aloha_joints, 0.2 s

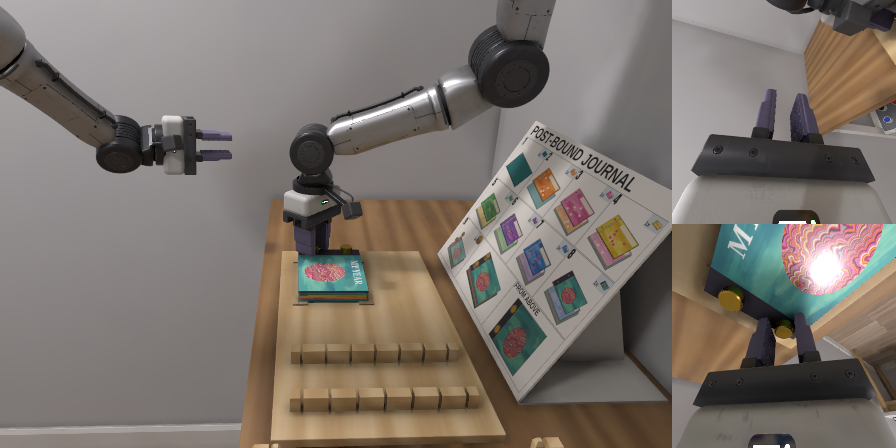R joints 18 5 -90 72 19 -69 35, 204 53 49, 0 -1 -100, -74 67 -1, 27. L joints -1 49 -54 83 -14 51 128, 283 211 205, 26 -96 -6, -9 4 -99, 21. Torso joints 747. Base. Camera -688 86 452, 92 -8 -38, -7 -100 3
[-0.015, 0.848, -0.947, 1.457, -0.240, 0.898, 2.240, 0.22, 0.308, 0.084, -1.564, 1.264, 0.326, -1.206, 0.605, 0.29, 0.747, 0.000, 0.000, 0.000]

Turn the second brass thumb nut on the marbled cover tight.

[-0.014, 0.848, -0.948, 1.456, -0.241, 0.899, 2.240, 0.22, 0.408, 0.079, -1.719, 1.264, 0.431, -1.156, 0.224, 0.29, 0.748, 0.000, 0.000, 0.000]
